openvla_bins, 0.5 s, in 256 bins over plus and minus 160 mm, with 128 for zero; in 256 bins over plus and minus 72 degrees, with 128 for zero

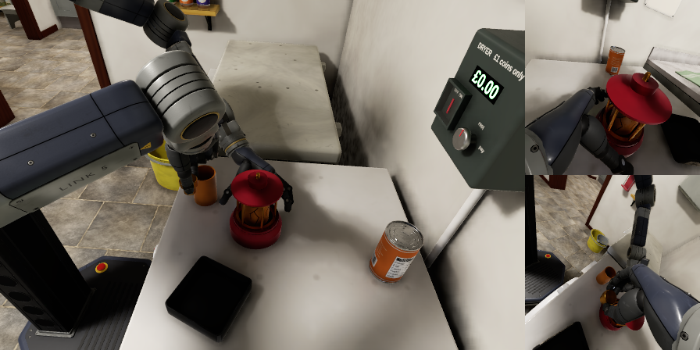R -124 7 520, -5 75 66, -18 -65 73, 23, tips 16 29 124, 23 67 125, 6 66 124, -10 43 56, -22 42 51. L -16 70 688, -10 98 -15, -99 -9 3, 96, tips 15 26 116, 21 -119 116, 4 -119 117, -12 -120 114, -28 -116 93. Base. Camera 556, 5 -75 -66

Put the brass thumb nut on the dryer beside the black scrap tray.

114 162 151 127 153 150 21 128 128 128 128 128 128 128 128 128 128 128 128 128 128 128 131 97 121 129 129 128 255 128 125 129 128 131 130 127 132 130 128 130 130 128 130 131 128 128 128
